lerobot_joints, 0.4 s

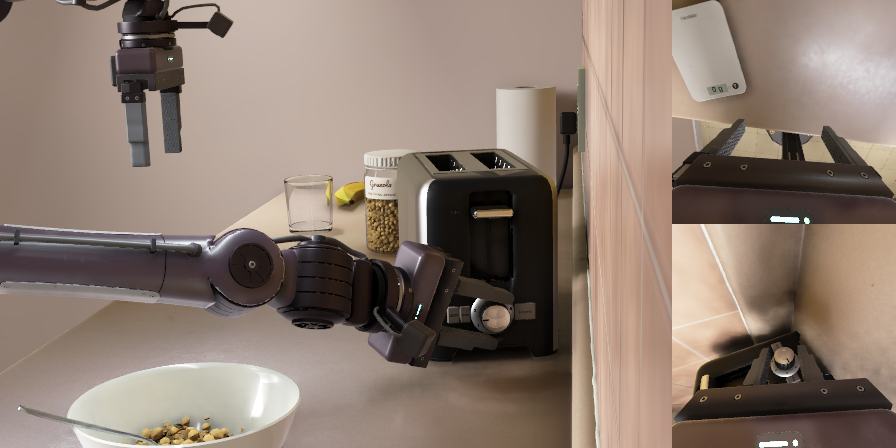R joints 104 24 -118 59 -4 9 29, 825 -54 54, 76 57 -32, -34 -7 -94, 39. L joints 168 4 -141 84 -84 79 134, 430 110 215, 0 0 -100, 0 -100 0, 110. Torso joints 547. Camera 839 -1077 359, -16 97 -19, 99 15 -4
{"right_j1.pos": 104.0, "right_j2.pos": 23.5, "right_j3.pos": -118.0, "right_j4.pos": 58.7, "right_j5.pos": -3.8, "right_j6.pos": 9.1, "right_j7.pos": 29.4, "right_grip.pos": 35, "left_j1.pos": 168.1, "left_j2.pos": 3.8, "left_j3.pos": -140.8, "left_j4.pos": 84.1, "left_j5.pos": -84.1, "left_j6.pos": 79.4, "left_j7.pos": 134.1, "left_grip.pos": 100, "t1.pos": 547.2}

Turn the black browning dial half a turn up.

{"right_j1.pos": 102.7, "right_j2.pos": 24.6, "right_j3.pos": -117.7, "right_j4.pos": 60.1, "right_j5.pos": -0.1, "right_j6.pos": 6.6, "right_j7.pos": 27.3, "right_grip.pos": 22, "left_j1.pos": 168.1, "left_j2.pos": 3.9, "left_j3.pos": -140.7, "left_j4.pos": 84.1, "left_j5.pos": -84.1, "left_j6.pos": 79.4, "left_j7.pos": 134.2, "left_grip.pos": 100, "t1.pos": 547.2}
